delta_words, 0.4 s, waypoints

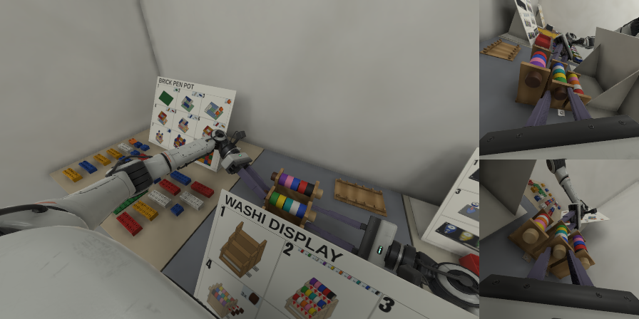R 220 432 258, -68 25 68, 37 -68 63, 43. L 84 427 346, 64 41 -65, -45 -49 -75, 43. Base. Camera 513, 0 63 77, 100 0 0

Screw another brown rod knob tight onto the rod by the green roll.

R right 0 tipaway 14 tipright 8 close 23 L right 1 tipnear 11 tipleft 6 close 23 B500500500
